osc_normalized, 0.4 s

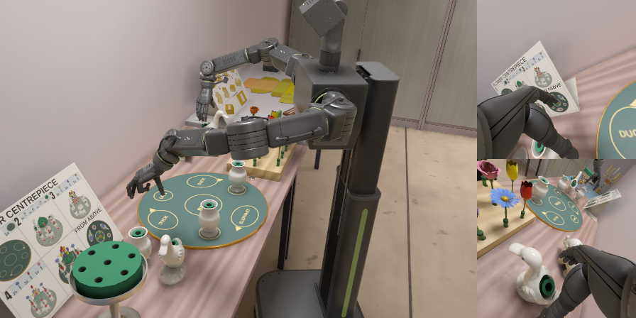R 431 -528 118, -12 -17 -98, 35 91 -21, 81, tips 12 -19 99, 18 97 100, 3 96 101, -10 98 98, -23 90 84. L 620 171 138, 1 0 -100, -99 -11 -1, 80, tips 12 7 104, 20 -85 106, 5 -86 105, -8 -34 56, -17 -33 50. Base. Camera 423 1286 864, -7 -88 -48, -100 6 3

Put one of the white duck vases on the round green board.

[0.002, 0.000, -0.387, 0.000, 0.000, 0.000, -1.00, 0.000, 0.024, 0.009, 0.000, -0.036, 0.020, 0.000, -0.039, 0.020, 0.000, -0.044, 0.026, -0.001, -0.066, 0.042, -0.002, -0.003, -0.003, 0.000, 0.000, 0.000, -1.00, 0.000, 0.000, 0.000, 0.000, 0.000, 0.000, 0.000, 0.000, 0.000, 0.000, 0.000, 0.000, 0.000, 0.000, 0.000, 0.000, 0.000, 0.000]
